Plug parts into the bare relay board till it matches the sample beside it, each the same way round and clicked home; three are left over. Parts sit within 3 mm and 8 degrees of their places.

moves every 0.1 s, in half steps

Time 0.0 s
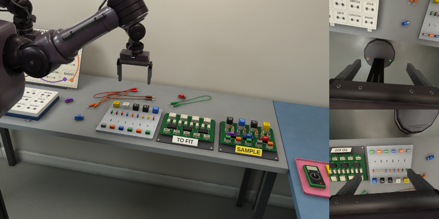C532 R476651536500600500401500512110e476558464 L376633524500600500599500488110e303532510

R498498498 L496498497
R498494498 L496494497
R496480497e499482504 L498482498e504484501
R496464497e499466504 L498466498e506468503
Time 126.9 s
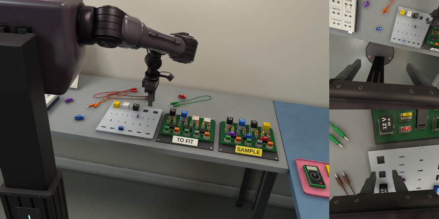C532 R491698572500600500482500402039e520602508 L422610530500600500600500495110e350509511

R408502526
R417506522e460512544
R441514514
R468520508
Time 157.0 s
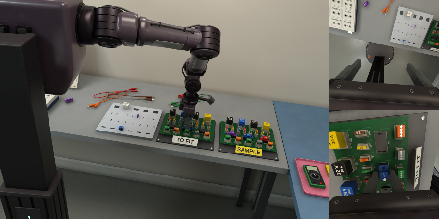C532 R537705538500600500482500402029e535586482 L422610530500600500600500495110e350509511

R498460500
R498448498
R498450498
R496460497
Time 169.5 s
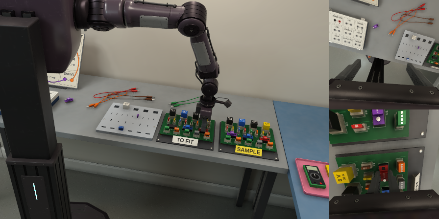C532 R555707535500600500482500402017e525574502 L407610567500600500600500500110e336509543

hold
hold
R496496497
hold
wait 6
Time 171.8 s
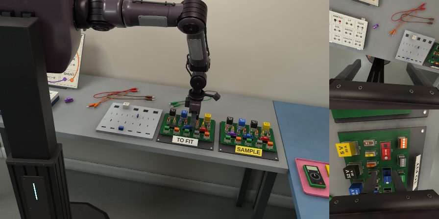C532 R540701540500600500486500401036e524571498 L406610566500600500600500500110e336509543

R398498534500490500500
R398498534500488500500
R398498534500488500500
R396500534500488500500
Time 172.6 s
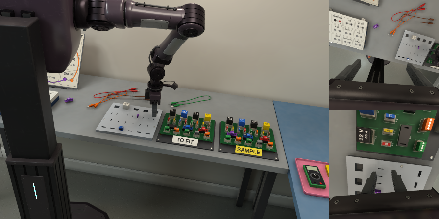C532 R495702555500600500506500400036e525577510 L406610566500600500600500500110e336509543

R398500534500484500500
R398498534500484500500e488536575
R396498536500484500500e482534586
R398498536500484500500
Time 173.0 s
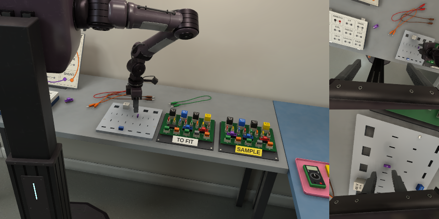C532 R473702563500600500518500402036e522585526 L406610566500600500600500500110e336509543

R396500534500484500500
R398498534500484500500
R398498534500484500500
R398498534502486500500
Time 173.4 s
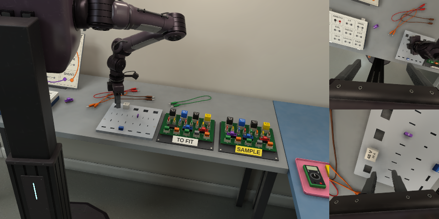C532 R451702571500600500530500404036e512594545 L406610566500600500600500500110e336509543

R399500533500486500500
R398500534500486500500e425526580
R398498536500486500500
R398498534500486500500
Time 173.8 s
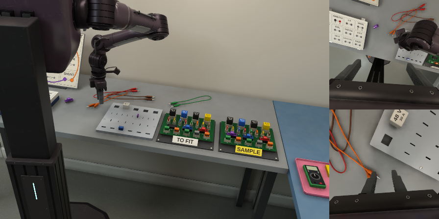C532 R429702578500600500539500408036e496601562 L406610566500600500600500500110e336509543

R396498534500486500500
R396498534500488500500
R398498534502490500500
R400498535502490500500
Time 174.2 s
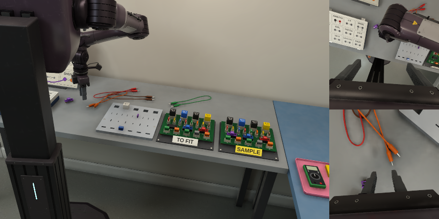C532 R406702586500600500548500412036e475605572 L406610566500600500600500500110e336509543

R403500533500490500500e401502529
R411504531500492500500
R433510522502494500500
R461518511
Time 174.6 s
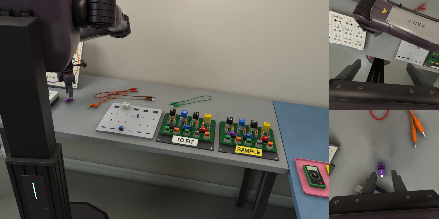C532 R389704592501600500552500415036e456606576 L406610567500600500600500500110e336508543

R483516503
R496508499
hold
hold
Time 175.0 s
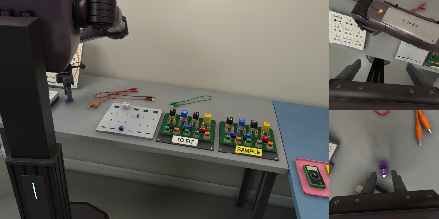C532 R388706592500600500552500415036e453607576 L406610566500600500600500500110e336508543

hold
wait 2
R502498498
hold
hold
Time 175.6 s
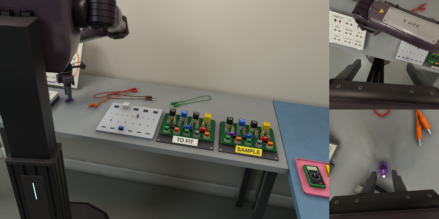C532 R388706592500600500552500415036e454607576 L406610566500600500600500500110e336508543

R500502498
R500512500
R500522500498500500500
R500522500
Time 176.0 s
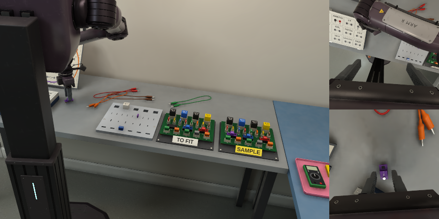C532 R388709593500600499552499415036e453608575 L406610566500600500600500500110e336508543

R500518500
R500510498
hold
hold
R500498498502500500464
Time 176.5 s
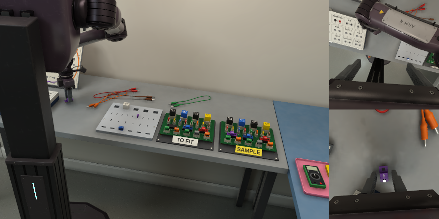C532 R388711593500600499552499415036e452609575 L406610566500600500600500500110e336508543

hold
hold
hold
hold
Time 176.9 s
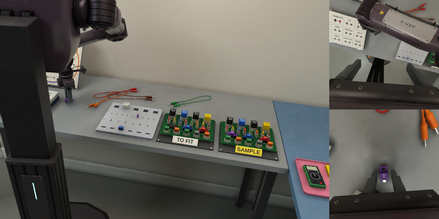C532 R388711593500600500552500415026e452609575 L406610566500600500600500500110e336508543

hold
hold
hold
R500496498
R500482498
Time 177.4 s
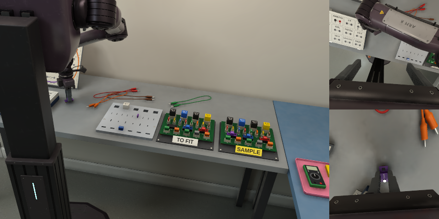C532 R388710593500600500552500415017e452609575 L406610566500600500600500500110e336508543

R505464497
R524448488500502500500
R547442478500506500500
R575460467498508500500
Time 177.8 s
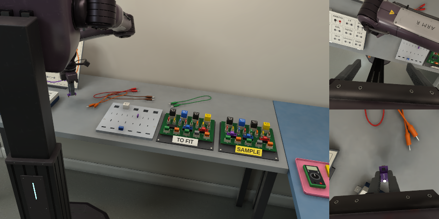C532 R395700590500600501550500413017e461605576 L406610566500600500600500500110e336508543

R595484460498510500500e595486481
R604496456500514500500e597488471
R602498455500516500500
R602500455498516500500
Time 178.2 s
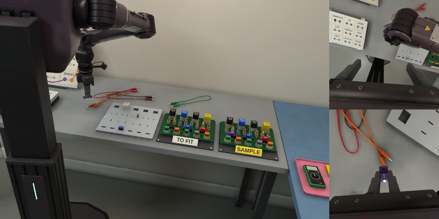C532 R418699581500600500540500408017e483603570 L406610566500600500600500500110e336509543

R602500455500516500500
R600500455500518500500
R600500455500520500500
R599500457500520498500
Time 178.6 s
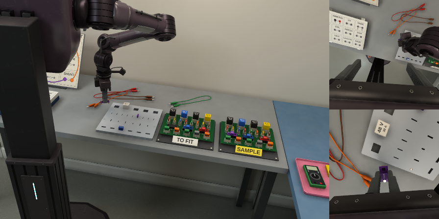C532 R441699572500600500527500404017e503599555 L407610566500600500600500500110e336509543

R601498457500520498500e569464421
R601498457498520500500e564458414
R599498457500520500500e556458406
R600500455500520500500
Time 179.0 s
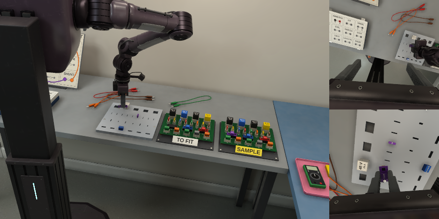C532 R463699563500600500512500401017e518590536 L407610566500600500600500500110e336508543

R600500455500518500500
R599498457500518500500
R599498457500518498500
R599498457500518498500
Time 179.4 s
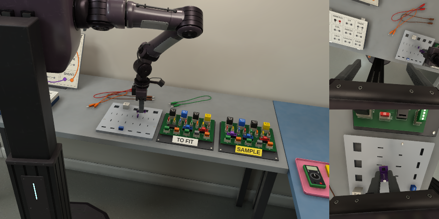C532 R486699554500600500498500400017e524581515 L407610566500600500600500500110e336508543

R602498455500518500500
R602498455500516500500
R599498457500514500500
R593500460500512500500e495480459
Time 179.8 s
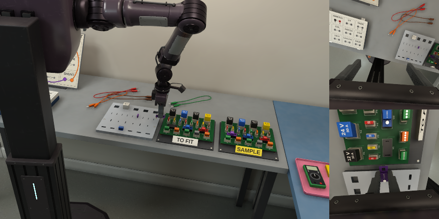C532 R509699545500600500486500401017e524572501 L406610566500600500600500500110e336508543

R582504464500508498500e495490469
R555512475500506498500
R529518485
R511514494
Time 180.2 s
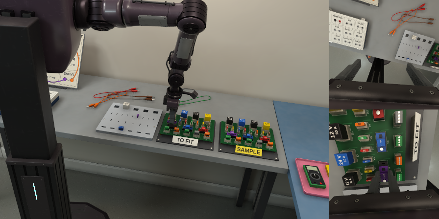C532 R520702541500600500483500402017e524571498 L407610566500600500600500500110e336509543

hold
hold
hold
hold
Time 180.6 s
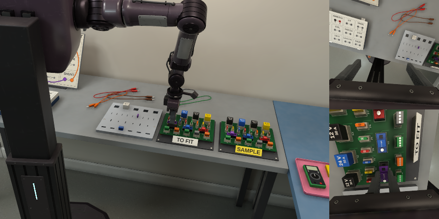C532 R520702541500600500483500402017e524571498 L406610566500600500600500500110e336509543

hold
R498504498500502500500
R498510498
R496510497
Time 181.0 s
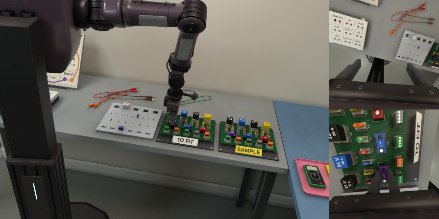C532 R520704541500600499482500402017e524571499 L406610566500600500600500500110e336509543

R496510499
R498514498
R496520497
R496526497
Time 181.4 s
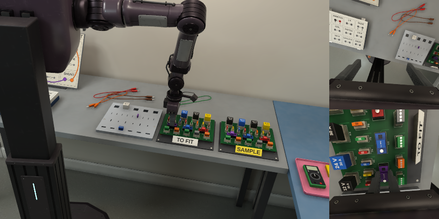C532 R520706541501600500482500402017e524572501 L406610566500600500600500500110e336508543

R496532497
R496530497500500502500
R496522497
R496510497
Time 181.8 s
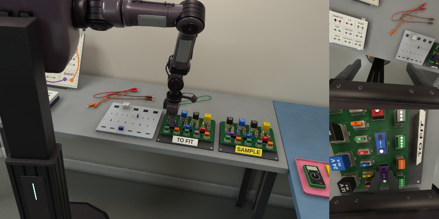C532 R520707541501600500482500402017e525573502 L406610566500600500600500500110e337509544

R496498497
R496494497
hold
hold
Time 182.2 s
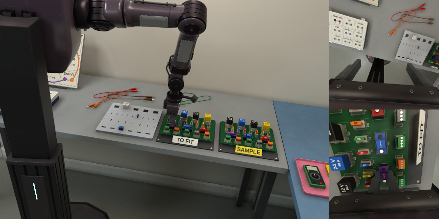C532 R520707541501600500482500402017e525573501 L407610567500600500600500500110e336509543

hold
R496498497500500500500
hold
hold
hold
R498498498
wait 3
R498498498500500500512
hold
hold
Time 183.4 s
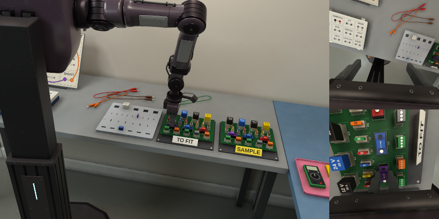C532 R520707541501600500482500402017e525573502 L406610566500600500600500500110e336509543

hold
hold
hold
hold
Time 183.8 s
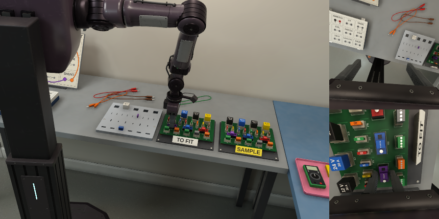C532 R520707541501600500482500402029e525573502 L406610566500600500600500500110e336509543

R498486500
R496468499502500500540
R492442497502500500540
R491420494500500500540
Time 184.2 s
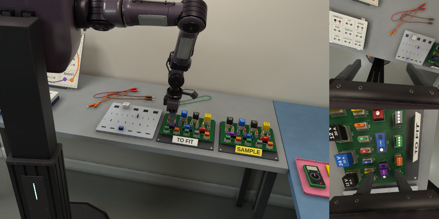C532 R519700541500600500482500402057e524569496 L407610567500600500600500500110e336509543

R476416488500500500528
R457426478
R451448477
R455476480e491490480
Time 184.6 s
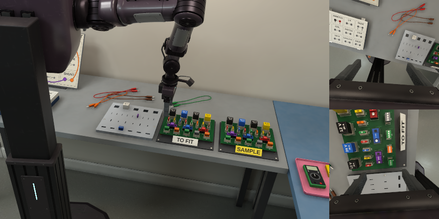C532 R512684537501600501482501402085e520562485 L406610566500600500600500500110e336509543

R470494484e496502489
R485500493
hold
R498498498
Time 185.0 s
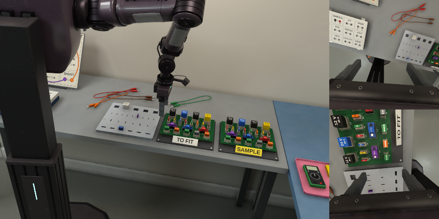C532 R508684536500600500482500402085e519562483 L407610566500600500600500500110e336509543

hold
hold
hold
hold
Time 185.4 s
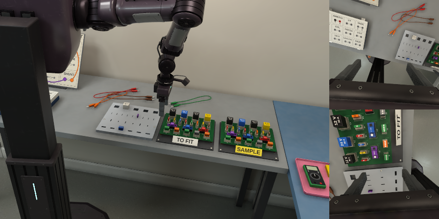C532 R508684535500600500482500402085e519562483 L406610566500600500600500500110e336509543

hold
hold
hold
hold
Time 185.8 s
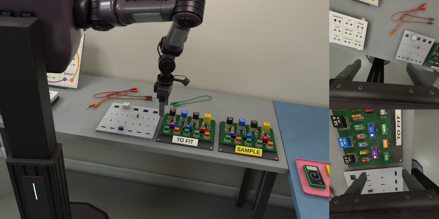C532 R508684536500600500482500402085e519562483 L407610566500600500600500500110e336509543

hold
hold
hold
hold
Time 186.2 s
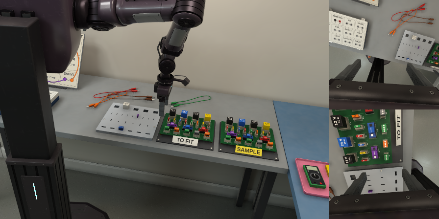C532 R508684535500600500482500402085e519562483 L406610566500600500600500500110e336509543

done
